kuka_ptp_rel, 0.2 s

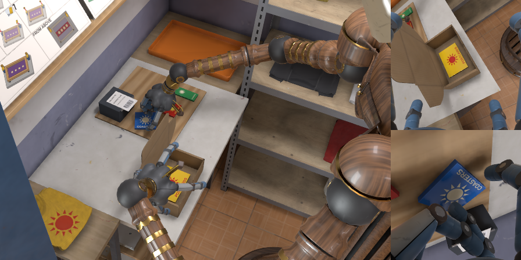R joints 63 57 -101 75 58 -47 4, 783 -417 52, 41 13 -90, 86 27 44, 0, tips 0 34 117, 70 0 179, 0 -3 160, -70 0 179. L joints 58 49 -84 109 93 -82 47, 560 53 314, -20 -72 -67, -98 8 20, 195, tips 0 110 179, 110 0 179, 0 -110 179, -110 0 179. Torso joints 574. Base. Camera 367 880 1555, 10 -64 -76, -97 -24 7

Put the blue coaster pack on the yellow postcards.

R: PTP_REL {A1 -1.61, A2 -0.88, A3 0.49, A4 -2.87, A5 0.36, A6 1.23, A7 -1.21}
L: PTP_REL {A1 0.03, A2 -0.01, A3 -0.01, A4 0.06, A5 -0.02, A6 0.00, A7 0.03}
